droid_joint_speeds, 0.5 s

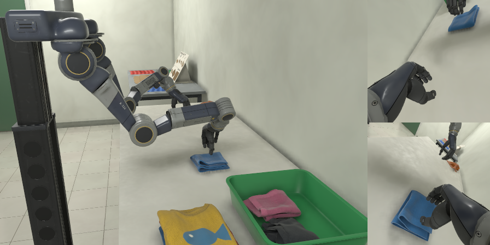R joints -10 41 7 54 37 -92 -85, 536 -22 876, 0 7 -100, -6 100 7, 47, tips 15 16 124, 21 78 125, 4 78 125, -13 78 122, -28 80 109. L joints 29 30 13 78 30 -97 -70, 491 385 902, 0 0 -100, -81 58 0, 29, tips 15 -25 124, 21 -69 126, 4 -69 125, -13 -70 122, -28 -72 109. Torso joints 649. Base. Camera 217 -1182 1377, 18 94 -31, 98 -19 -1

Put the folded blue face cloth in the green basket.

[-0.26, 0.14, -0.18, -0.17, -0.26, 0.20, 0.34, 0.51, 0.000, 0.000, 0.000, 0.000, 0.000, 0.000, 0.000, 0.000, 0.000, 0.000, 0.000, 0.000, 0.000, 0.000, 0.000, 0.00, 0.00, 0.00, 0.00, 0.00, 0.00, 0.00, 0.69, 0.000, 0.000, 0.000, 0.000, 0.000, 0.000, 0.000, 0.000, 0.000, 0.000, 0.000, 0.000, 0.000, 0.000, 0.000, 0.000, 0.000, 0.000, 0.000]
